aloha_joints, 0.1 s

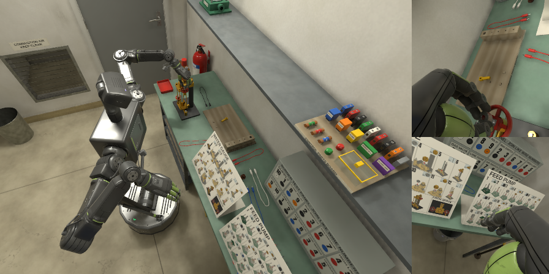R joints 31 95 14 137 -80 92 -132, 303 -314 1205, 0 0 -100, 100 1 -1, 96, tips 15 -12 123, 21 106 124, 4 106 125, -13 107 122, -28 104 102. L joints 64 123 -58 115 121 -59 -24, 288 486 1132, -1 0 -100, -96 29 0, 9, tips 16 -35 124, 23 -60 125, 5 -58 125, -10 -43 56, -22 -42 51. Torso joints 469. Base. Camera 469 -683 2114, 0 60 -80, 100 6 4
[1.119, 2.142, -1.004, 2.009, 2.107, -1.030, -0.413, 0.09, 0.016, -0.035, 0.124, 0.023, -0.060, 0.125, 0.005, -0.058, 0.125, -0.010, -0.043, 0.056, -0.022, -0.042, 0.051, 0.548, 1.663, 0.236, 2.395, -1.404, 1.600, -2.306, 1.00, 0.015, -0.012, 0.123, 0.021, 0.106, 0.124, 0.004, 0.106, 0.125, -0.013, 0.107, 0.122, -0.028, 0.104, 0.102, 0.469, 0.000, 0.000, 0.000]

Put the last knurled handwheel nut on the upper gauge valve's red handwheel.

[1.123, 2.147, -1.023, 2.017, 2.104, -1.016, -0.418, 0.00, 0.015, -0.052, 0.118, 0.022, -0.052, 0.123, 0.005, -0.048, 0.119, -0.011, -0.043, 0.055, -0.021, -0.041, 0.051, 0.548, 1.663, 0.236, 2.395, -1.404, 1.600, -2.306, 1.00, 0.015, -0.012, 0.123, 0.021, 0.106, 0.124, 0.004, 0.106, 0.125, -0.013, 0.107, 0.122, -0.028, 0.104, 0.102, 0.469, 0.000, 0.000, 0.000]
